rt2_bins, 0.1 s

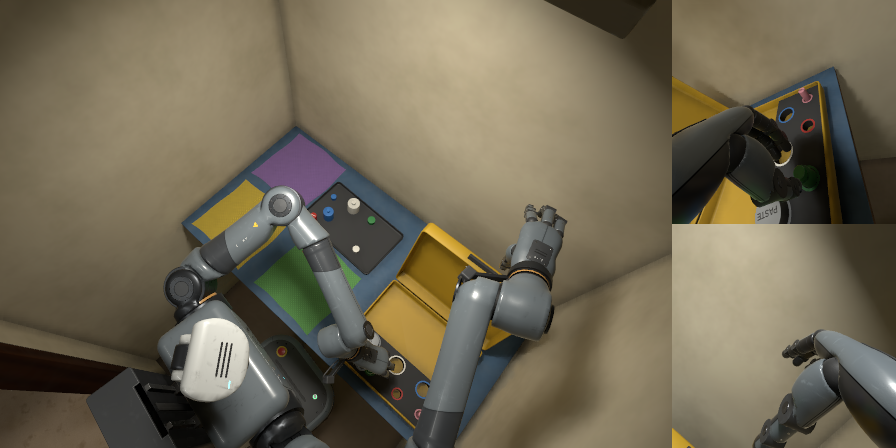R 648 -205 565, 44 16 -88, 83 29 47, 96, tips 17 -13 122, 29 106 123, 6 107 125, -18 107 121. L 332 -192 95, 2 -2 -100, -58 81 -3, 35, tips 17 -21 124, 26 -73 125, 6 -72 125, -13 -40 67. Camera 189 -209 1261, 27 33 -91, 77 -63 0

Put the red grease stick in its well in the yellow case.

0 128 128 128 128 128 128 0 128 128 128 128 128 128 128 128 128 128 128 128 131 134 128 128 128 133 163 128 128 128 128 128 128 128 128 128 128 128 128
